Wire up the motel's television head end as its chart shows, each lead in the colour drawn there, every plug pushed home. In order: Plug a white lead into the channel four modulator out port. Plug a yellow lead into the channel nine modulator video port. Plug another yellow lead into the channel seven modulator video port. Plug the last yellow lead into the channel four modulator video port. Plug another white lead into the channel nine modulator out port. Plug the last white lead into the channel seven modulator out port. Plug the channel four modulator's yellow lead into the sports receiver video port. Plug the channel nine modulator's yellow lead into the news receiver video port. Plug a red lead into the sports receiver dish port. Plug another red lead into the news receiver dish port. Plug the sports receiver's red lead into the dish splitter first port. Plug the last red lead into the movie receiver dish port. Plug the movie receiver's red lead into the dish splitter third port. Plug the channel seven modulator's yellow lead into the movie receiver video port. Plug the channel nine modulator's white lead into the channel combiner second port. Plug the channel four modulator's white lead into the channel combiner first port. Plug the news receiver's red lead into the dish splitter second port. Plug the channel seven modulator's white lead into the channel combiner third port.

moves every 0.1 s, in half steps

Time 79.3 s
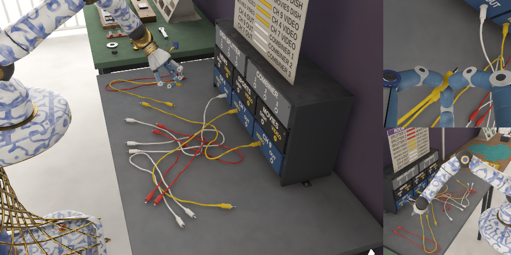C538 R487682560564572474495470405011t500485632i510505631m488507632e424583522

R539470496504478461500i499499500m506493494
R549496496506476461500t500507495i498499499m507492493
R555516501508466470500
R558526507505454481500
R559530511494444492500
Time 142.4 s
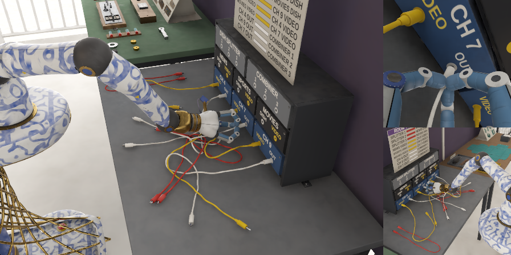C538 R539689502592528527538452421003t500490632i506503630m490506632e439607462

R524496506i492496494m512493492
R526496507
R519502505t500510495i491495493m513492491
R518506506
R514504504t500511494i489494492m514491490
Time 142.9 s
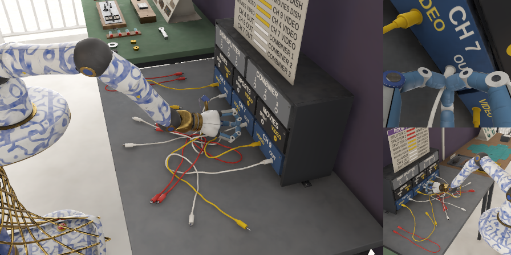C538 R540689502592528527538452421004t500489631i506503630m490506632e440608462

R513502503
R513500503
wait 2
Rt500509495i491495494m513492491
Rt500503498i498500498m506496496
Rt500495500i507504501m497501499
Rt500492501i510506503m494503501
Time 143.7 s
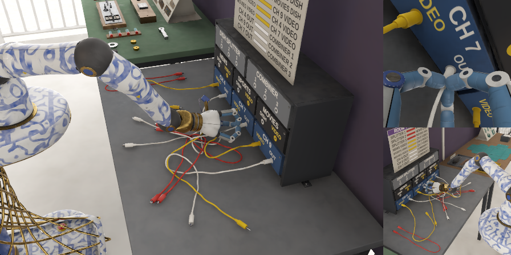C538 R540689502592528527538452421004t500489631i506503629m490506631e440608462

Rt500492502i511507504m493504502
Rt500493503
Rt500498501i503502501m498501501
hold
R493498498t500498500i503501500m497502500
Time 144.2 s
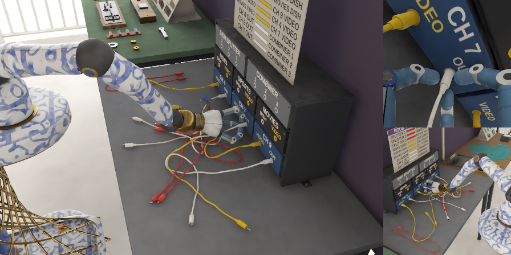C538 R541689503592528527538452421023t500480633i517510633m484509633e440608463

R481490495
R468480490
R460468486
R454458492500506503500
R447446502499516508500
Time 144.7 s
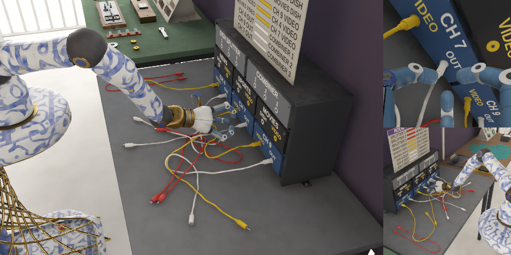C538 R532683500592529526537452420028t500478633i519511633m481511633e436598460

R435448525499526514500
R422460550497534518500
R414474569497534521500
R410482580494528524500
R407486585493518526500
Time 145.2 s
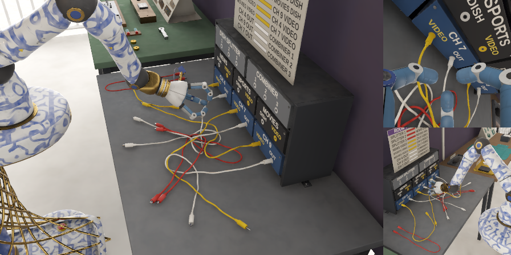C538 R511674513590544501523455414028t500478633i519511633m481511633e429577480

R408490590493508529500e462450570
R414500587494504534500e465460561
R417512585498510541500e469470560
R423526583503516544500e482488554
R435540572508520540500e502508543
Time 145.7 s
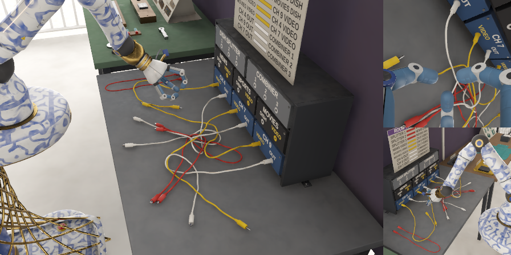C538 R487676535571570493529462412028t500478633i519511633m481511633e421568497

R449546558508520535500
R462550542507518528500
R473546530505512519500
R483536520
R490524513503502503500
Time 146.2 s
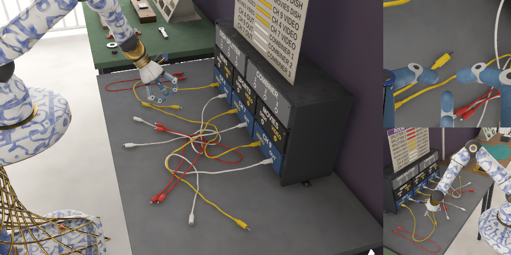C538 R477689545553584489524472407028t500478633i519511633m481511633e426575504

R497512505
hold
hold
R512508498
R526518497500500503500
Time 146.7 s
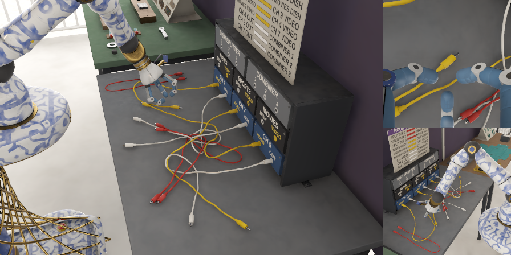C538 R478691546553584489524473407028t500478633i519511633m481511633e427577504

R530526496501502504500
R527528495501502504500
R522528498
R514526498
R509522498
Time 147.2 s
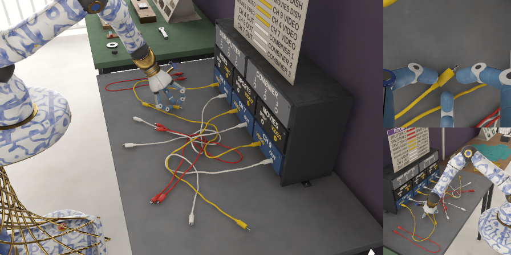C538 R485698545550586489523474406028t500478633i519511633m481511633e432584505

R503518497
hold
Rt500504500i497499499m502498500
R503508500t500506500i495498499m503497500
hold
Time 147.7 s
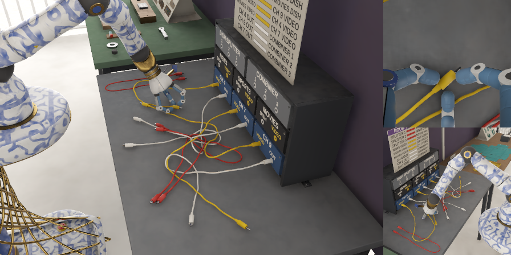C538 R485700545550586489523474406024t500482633i518510633m482512632e432585505

Rt500504500i496498500m503497500
Rt500503500i496498500m503496500
Rt500503500i496498500m503496500
Rt500504500i501500500m503496500
Rt500504500i501500500m504496500
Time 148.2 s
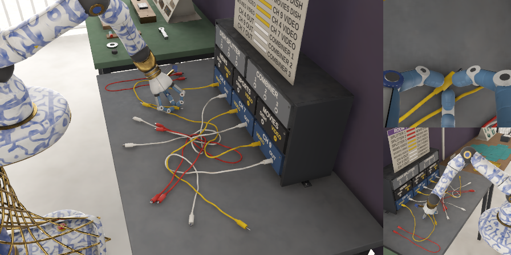C538 R485700545550586488523474406015t500487633i513508632m485510633e432585505

Rt500499500
Rt500499500m500498500
Rt500503498i496497498m503496497
Ri495497498m504495497
Rt500504498
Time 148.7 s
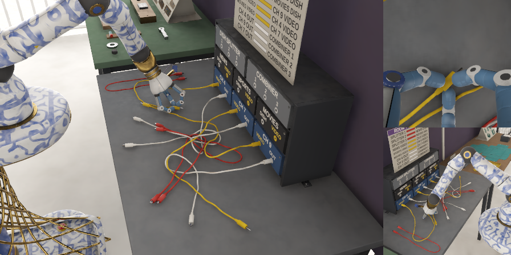C538 R485700545550586488523474406013t500488632i513507631m487510632e432585505

Ri496498498
R503506500t500504497i496498498m504495497
Rt500505497i496498498m505494496
R503508500i496498498m506494496
hold
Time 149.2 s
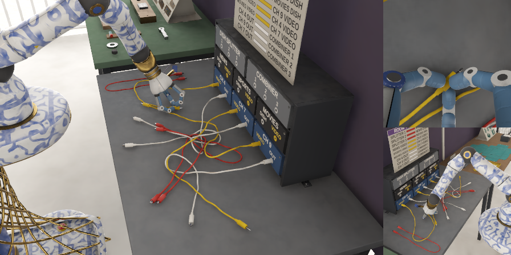C538 R485700545550586488524474406010t500489632i510506629m487510632e432585505

R502504499t500506496i496497498m507493495
R503494497501500494500i495497498m508492494
R503478497501500492500t500507495
R504460492498498491500
R504452489498496491500t500506497i500500502m506494496e483468486
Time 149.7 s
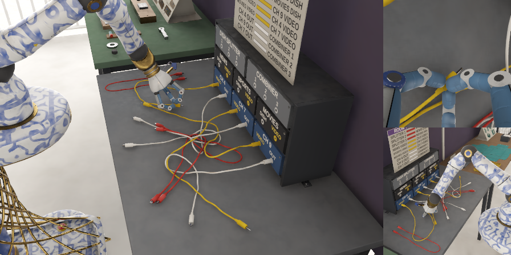C538 R485696544554583488523472407007t500489633i506504627m487510632e430581505

R504468492499498493500
Ri501500502
Rt500505496
R498500501
hold
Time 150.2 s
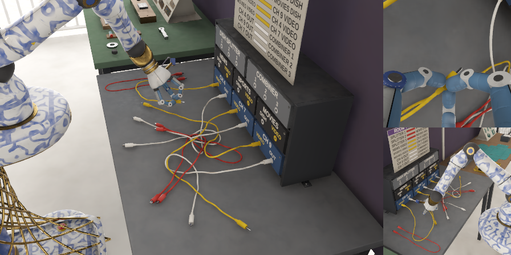C538 R486692543557582488523471407007t500489633i506504628m488510633e429579503

hold
hold
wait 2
R505470481497492490500
R512438459494486477500i499500500
R517426439496484467500
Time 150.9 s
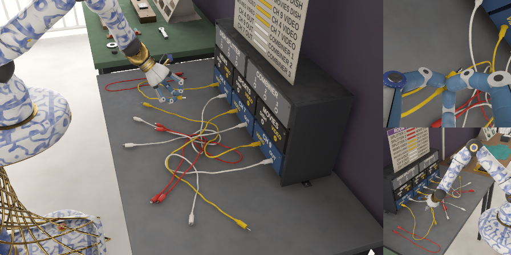C538 R487683537566574491525466410007t500490633i506504628m488510633e425573501

R522430427499484464500t500505496m506494495e471454449
R525438414507486468500t500506495i498499499m507493494e475462430
R526444406514490476500t500507495m508493494e474468415
R527450402518494485500i497498498m509493493
R533458402522496495500
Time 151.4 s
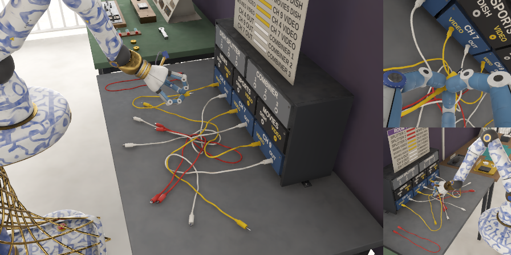C538 R495667514581558504527469409006t500490633i506504627m488510633e417563482

R546466405517492502500i498498499
R562474415508484506500
R584492438497476505500
R600506464487472500500
R603518489483472496500
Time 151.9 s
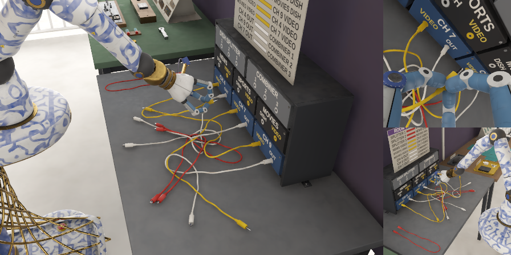C538 R516664498577561518544470415006t500490633i505504627m488510633e416565464

R594522507484474493500
R578522516486480493500
R565518516489488493500
R548514517493494495500
R534512513
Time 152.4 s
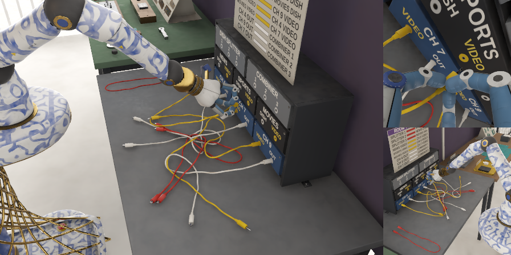C538 R534669501577559522553460425006t500490633i505504627m488510633e427578465

R519506507t500506496i500500501m507493494
Rt500505496i501500502
Rm506494495
hold
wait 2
R505500506
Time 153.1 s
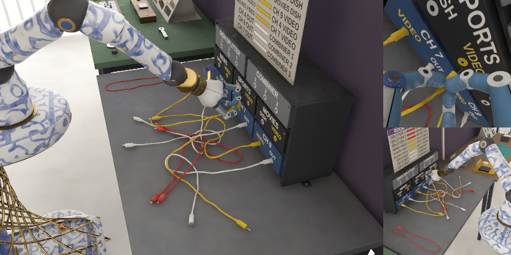C538 R535669502578559522553459425006t500489633i506504627m488510633e429580466

R509500511
R511502509
R508504504
R507504499
R507504499
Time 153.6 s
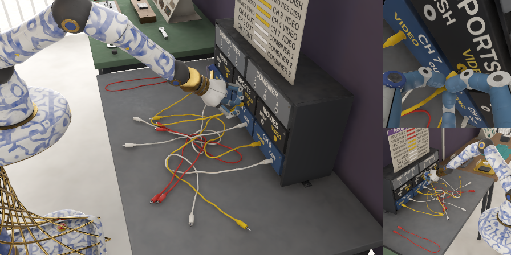C538 R538670503578559522552459425006t500489633i506504627m488510633e430581468

R506506498
R506504498
R506502498
R504502499
R506504498
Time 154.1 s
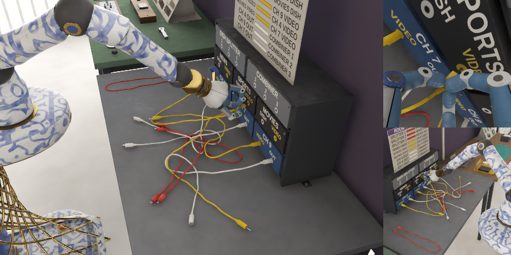C538 R539671503578559522553459425007t500489633i506503627m488510633e431583468

R507504499500498497500
R504500499502498490500m506493494
R502494499506500482500t500507495m508493494
R500490500508500478500t500506495m507494494
R501490502508500478500t500507495i500500501m508494494
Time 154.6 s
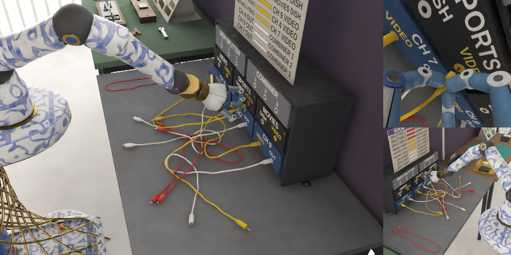C538 R539670502583550525548456424007t500489633i506503628m488509633e432587461

R501488502508500478500t500508494i499499500m509493493
R503490503508500475500i498499499
R503490503508498475500
R503490500506498476500
R504492502506500485500
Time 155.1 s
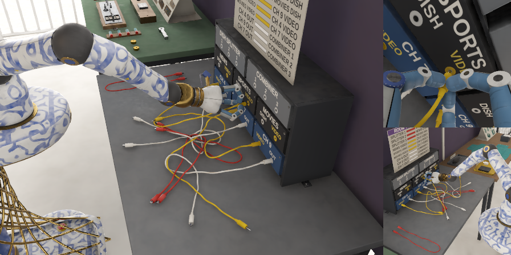C538 R540667503591530528539452422007t500489633i506504629m488510633e432595452

R507496502
hold
R508498504
R510500502
R508502501
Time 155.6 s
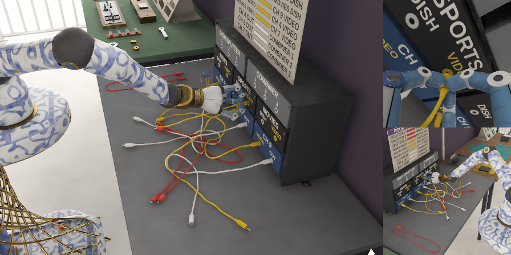C538 R541667503592528528538452421007t500489633i506504628m488510632e432597452

Rt500508495i497498498m508491494
hold
R506500501
hold
Rt500509494i496497496m509490492
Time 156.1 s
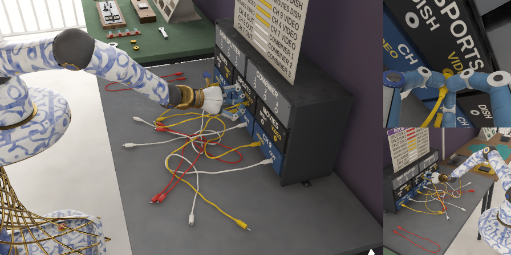C538 R541667503592527528538452421007t500489633i506504628m488510633e432597452

Rt500510494i495497496
R504502502m510490492
R507500502
R508500504
R510500502
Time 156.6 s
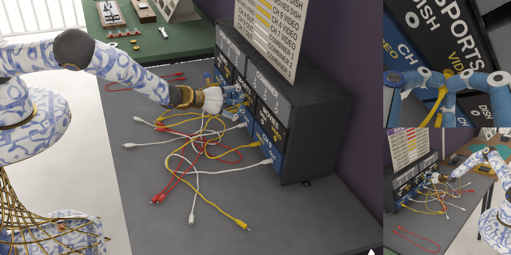C538 R541667503592527528538452421007t500488633i506503628m488510632e433598452

R511502501
hold
hold
R506502501t500508495i496498498m508492494
R502502499t500503498i499499499m503497498
R496502498t500499500i501500500m499500500
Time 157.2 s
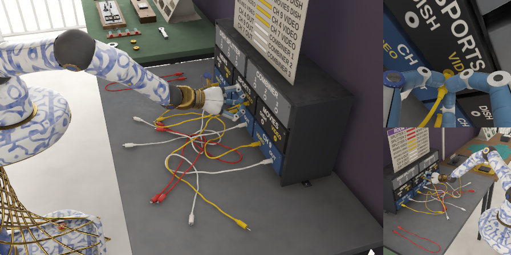C538 R541667503592527528538452421007t500488633i506503627m488510632e433598452

R489504496t500498500i501501500m499501500
R485504494t500498500i502501500m498501500
R485504494t500500499i499500500m500499500
R487502497t500499500i501501500m498501500
Rt500497500i502501501m499499500
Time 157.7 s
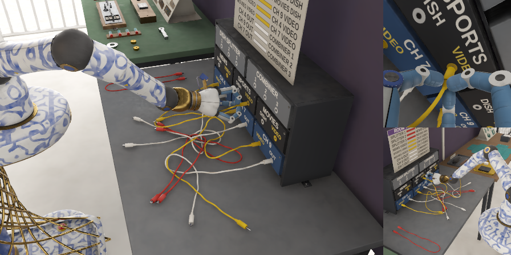C538 R538668502592527528538452421010t500486633i507504628m487510633e432597450

R497500500t500497500i504503503m500499500
Rt500504499i502501505m501497500
Rt500506499i500500504m503496500
Ri498499502m504496500
Rt500505500i496498501m504497500
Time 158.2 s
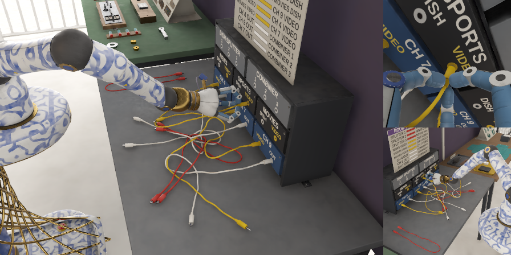C538 R538668502592527528538452421008t500489633i510506632m488507633e431597450

Rt500505500i496498500m504497500
Rt500501499i498499499m502499499
Rt500506496i492495494m509495494
Rt500510492i487492489m514492489
Rt500511492i485491488m515491488
